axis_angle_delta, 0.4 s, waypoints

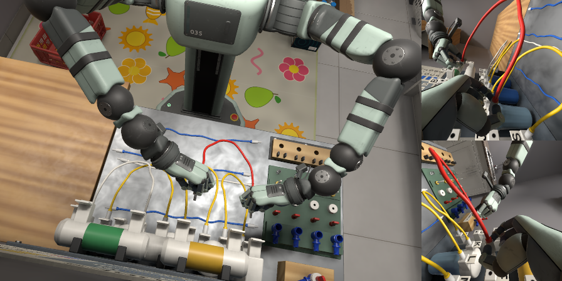R 582 48 270, 44 24 -86, -2 96 26, 2, tips 15 28 90, 15 49 91, 5 37 53, -9 36 47. L 582 188 192, 44 -24 -87, 1 97 -26, 2, tips 15 -28 91, 16 -48 92, 6 -38 52, -8 -37 46. Base. Camera 752 38 956, -41 3 -91, -16 98 10

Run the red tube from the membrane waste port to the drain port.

right position: 4.1 0.0 -2.2; rotation: -0.06 0.47 0.88 1.3; gripper: 0.0; thumb: 0.0 0.8 -0.4; index: 0.1 -0.7 -0.3; middle: 0.0 0.0 0.0; ring: 0.0 0.0 0.0
left position: 4.2 0.4 -2.1; rotation: -0.11 -0.39 -0.92 1.8; gripper: 0.0; thumb: 0.1 -0.9 -0.4; index: 0.1 0.8 -0.4; middle: 0.0 0.0 0.0; ring: 0.0 0.0 0.1
base: 0.0 0.0 0.0
